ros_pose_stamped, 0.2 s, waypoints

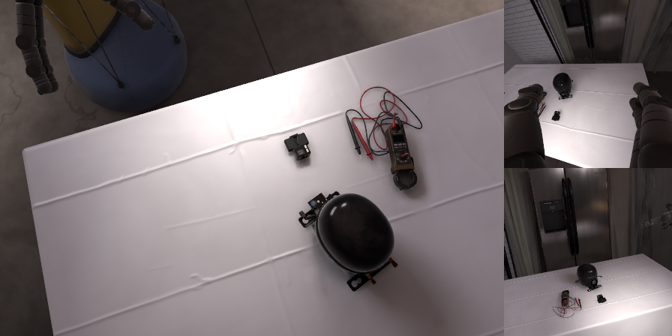R 656 -536 1268, 77 -40 -50, -56 -80 -22, 152, tips 0 -92 177, 15 90 178, -15 90 178. Camera 1042 -761 1827, -14 28 -95, 89 45 0
pose: {position: {x: 0.6560, y: -0.5356, z: 1.2679}, orientation: {x: 0.808, y: -0.310, z: 0.498, w: 0.054}}
gripper: {position: 0.1523}
thumb: {thumb_x: 0.0000, thumb_y: -0.0917, thumb_z: 0.1767}
index: {index_x: 0.0152, index_y: 0.0901, index_z: 0.1782}
middle: {middle_x: -0.0152, middle_y: 0.0901, middle_z: 0.1782}

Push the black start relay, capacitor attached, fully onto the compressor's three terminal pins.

pose: {position: {x: 0.6564, y: -0.5353, z: 1.2681}, orientation: {x: 0.808, y: -0.310, z: 0.498, w: 0.054}}
thumb: {thumb_x: 0.0000, thumb_y: -0.0907, thumb_z: 0.1767}
index: {index_x: 0.0152, index_y: 0.0891, index_z: 0.1782}
middle: {middle_x: -0.0152, middle_y: 0.0891, middle_z: 0.1782}
